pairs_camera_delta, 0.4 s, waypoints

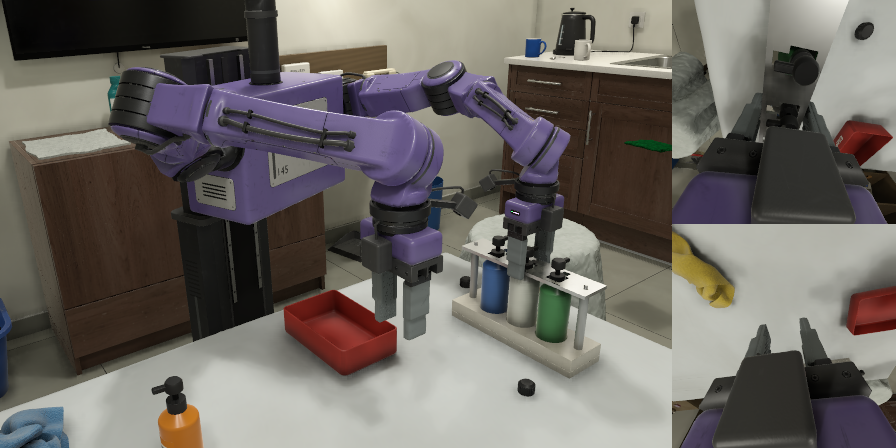R 78 115 751, 4 93 36, -58 -27 77, 44. L 331 71 1051, 3 93 36, -81 23 -53, 58. Base. Camera 594, -3 -93 -36

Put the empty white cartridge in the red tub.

R: position x=+26 y=-11 z=+28 | L: position x=-1 y=-29 z=-11 rotation rx=-0.1 ry=+0.0 rz=-0.1 grip=-10
